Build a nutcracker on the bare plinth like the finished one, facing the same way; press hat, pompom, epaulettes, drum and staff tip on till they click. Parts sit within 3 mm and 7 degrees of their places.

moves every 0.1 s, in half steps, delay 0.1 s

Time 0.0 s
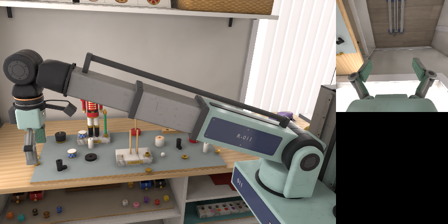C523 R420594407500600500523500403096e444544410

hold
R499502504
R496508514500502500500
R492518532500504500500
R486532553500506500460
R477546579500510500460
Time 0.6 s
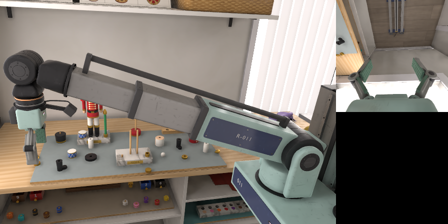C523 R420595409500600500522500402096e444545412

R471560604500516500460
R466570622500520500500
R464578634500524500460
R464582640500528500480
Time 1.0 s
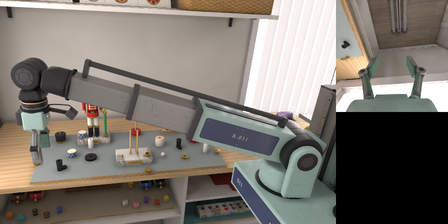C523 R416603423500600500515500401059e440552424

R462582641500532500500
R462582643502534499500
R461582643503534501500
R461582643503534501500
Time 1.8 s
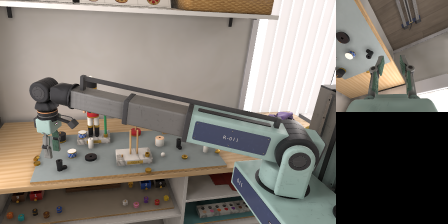C523 R403629467500600500481500402040e428574463

R464580629502524499500
R471574610503520501500
R478568587503514501500
R486558559501510502500
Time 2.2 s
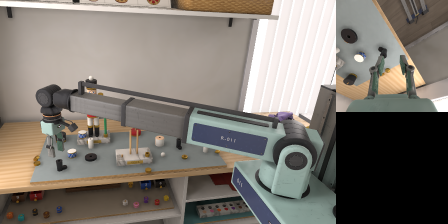C523 R398641488500600500467500405040e421585481

R491546537500506500500
R495530516
hold
hold
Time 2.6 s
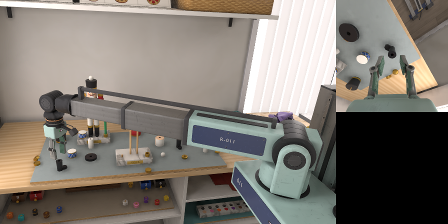C523 R396650495500600500463500407040e419592488

hold
hold
R500500500
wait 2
R500508500500504500500
R499516498500506500500
R499528498500508500500
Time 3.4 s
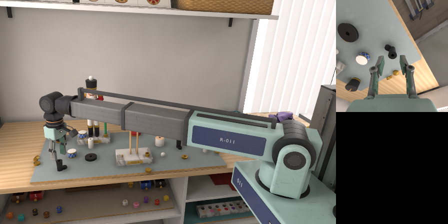C523 R396651496500600500463500407040e419593488

R499536498500510500500
R499536498
R499532498
hold
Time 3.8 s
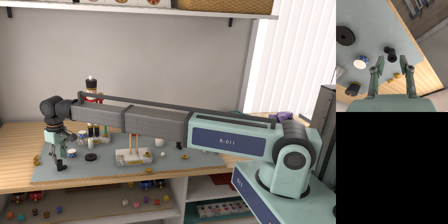C523 R395655495500600500459500409040e419598488

R500510500
hold
R500500500500500500460
R500500500
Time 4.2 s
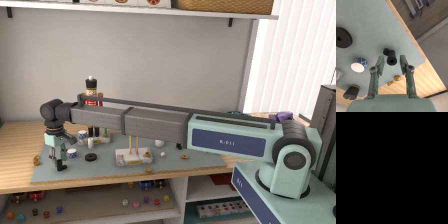C523 R395658495500600500458500409040e419600487

hold
hold
hold
hold
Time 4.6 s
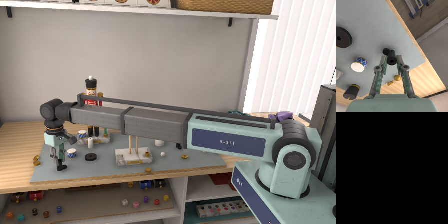C523 R395658495500600500458500409024e419600487

hold
hold
R500490500
R501478502500502500500
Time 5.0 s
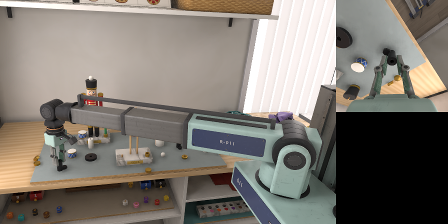C523 R395658495500600500458500409024e419600487

R510456505500512500500
R524440509500522500500
R548428518500538500500
R569426526500552500500
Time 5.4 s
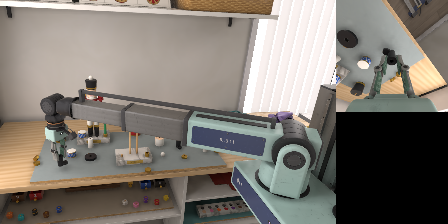C523 R397651496500600500452500412024e420595488

R588430532500566500500
R598438537500576500500
R602442536500582500500
R601446539500586500500
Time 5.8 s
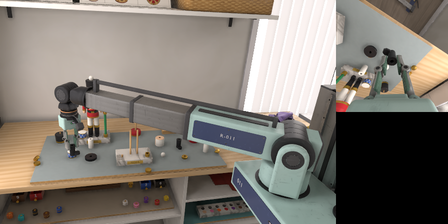C523 R411640501500600500424500435024e432585491

R598448535500588500500
R598448535500588500500
R596450536500590500500
R596450536500590500500
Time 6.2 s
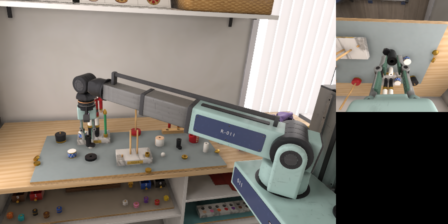C523 R426632507499600500403499476024e447578496

R596450536499590498500
R598450535499588498500
R600446537499586498500
R603446538500584500500
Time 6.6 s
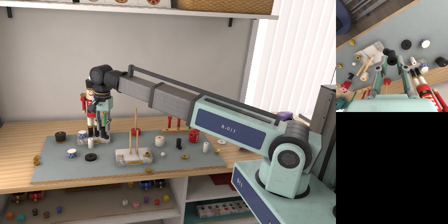C523 R441624513500600500403500524024e462571500

R603446538500576500500
R598450535500568500500
R586456533500554500500
R574462528499542498500
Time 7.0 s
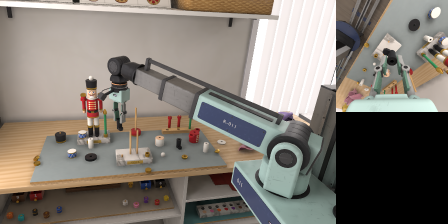C523 R457616519499600500421499561024e476564505

R557470521499528498500
R538478515499518498500
R523488507
hold
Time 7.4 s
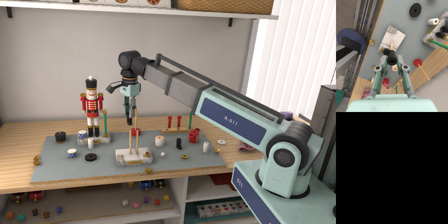C523 R466611522500600499431500573024e485560508

R504498501502502499500
R500500500
hold
hold
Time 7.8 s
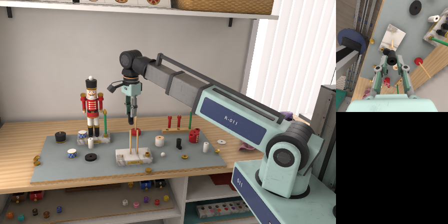C523 R467611522500600500432500574024e487559508

hold
R500508500
R501520502500502500500
R499538503501504502500
R499550503501506502500
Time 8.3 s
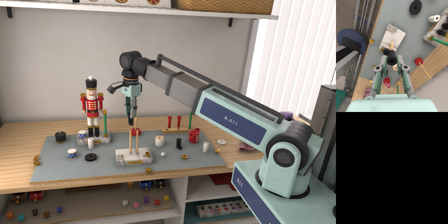C523 R467612522500600500433500574024e486560508

R499550503
R500542500
R500532500
R500530500
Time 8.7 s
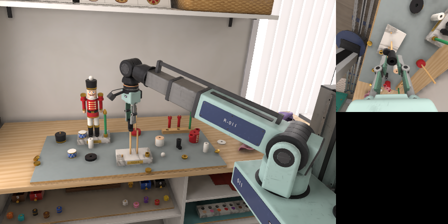C523 R466620523499600500434499575024e487567508

R500538500
R500556500
R500574500
R500586500
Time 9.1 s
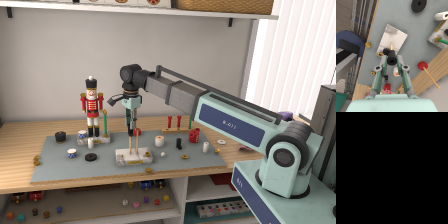C523 R466626523499600500434499575024e487572508

R500592500
R498594501
R498588501
R498580501
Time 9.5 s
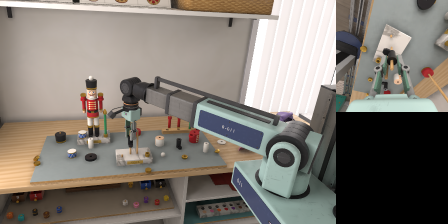C523 R466641522499600501434499575024e487583508

R498560501
R498542501
R498524501
hold
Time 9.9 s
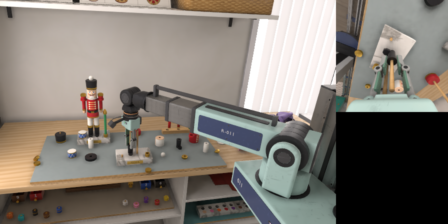C523 R466650522500600500434499575024e487592508

hold
hold
hold
R498500501500500500510
hold
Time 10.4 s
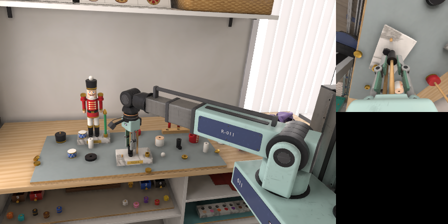C523 R466651522499600500434499575024e487594508

hold
hold
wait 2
R502496499
R502486499e503486501
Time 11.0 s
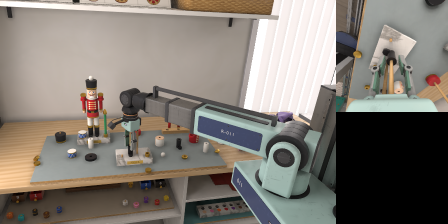C523 R466651523499600500434499575034e487594508

R500468500e503468501
R500450500e501450502
R500434500e501436502
R500434500e500436500
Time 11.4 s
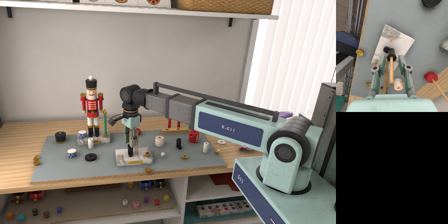C523 R466646523499600500434499575034e487589508

R500438500e500440500
R500448500e500448500
R500450500e500448500
R500446500e500446500
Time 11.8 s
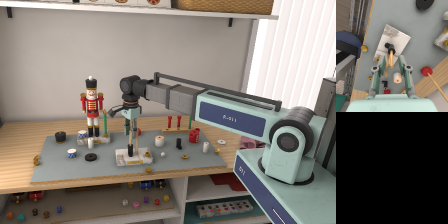C523 R466636523499600500434499575034e487580508

R500448500e500448500
R500450500e500450500
R500458500e500456500
hold
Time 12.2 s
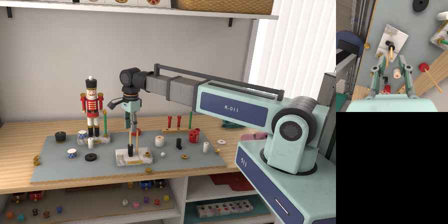C523 R466628523499600500434499575034e487572508

hold
R500496500
hold
hold
R510496505
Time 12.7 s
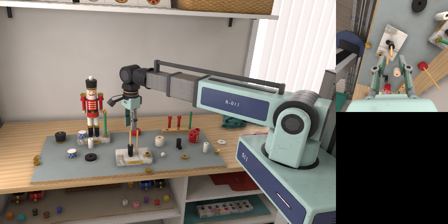C523 R466626523499600500434499575034e487568508

R523496512
R547492527500502500500
R570490540500502500507
R601492558500504500500
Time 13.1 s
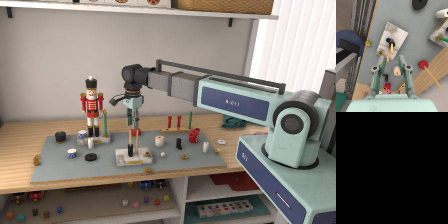C523 R469625524499600500434499576034e490568509

R627498572500504500500
R644510581500506500500
R652524585
R649546584500506500500
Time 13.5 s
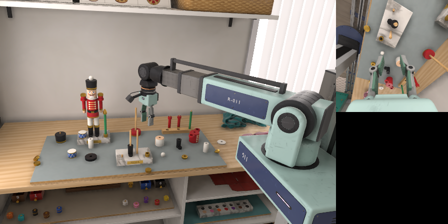C523 R487624534499600500436499577041e505567517

R644568581499506498500
R632584575499506498500
R618590567
R595588553501504497500
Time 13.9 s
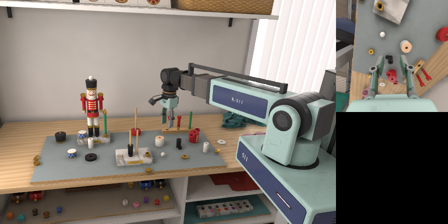C523 R509633547499600499439500579041e525575528

R572580540
R546564525
R526546515
R513528506
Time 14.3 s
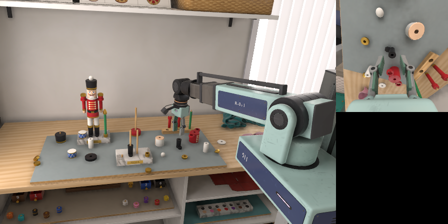C523 R522646555500600500440500580041e535585534

hold
hold
hold
hold
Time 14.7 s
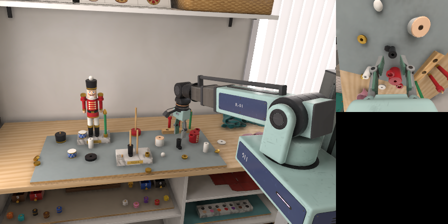C523 R524650556500600500440500580041e536588534

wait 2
R498508501
R498516501
R496532501501502502500
R496542501
R498540501
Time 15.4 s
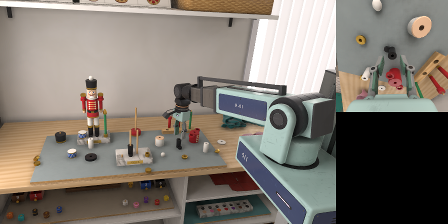C523 R523652556500600500440500580041e536590534

R499532503
hold
R500510500
hold
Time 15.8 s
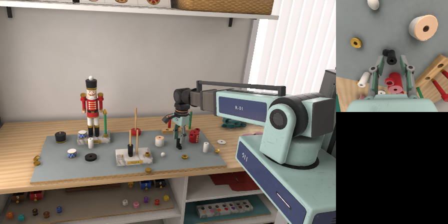C523 R523657556499600500441499580041e536595535

hold
R500500500500500500460
hold
hold
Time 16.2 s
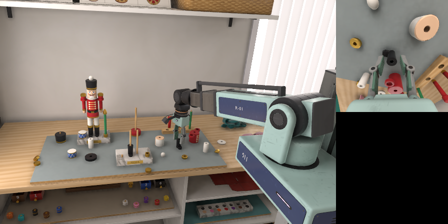C523 R523658556499600500441499581040e536595535

hold
hold
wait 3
R500488500
R497474499
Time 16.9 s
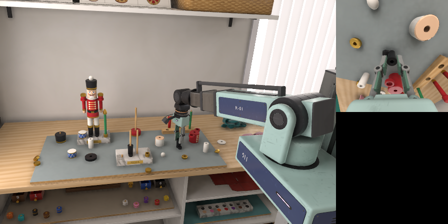C523 R523658556499600500441499581024e536595535

R489448491500502500500
R473426481
R441408462500506500500
R412400444498508501500
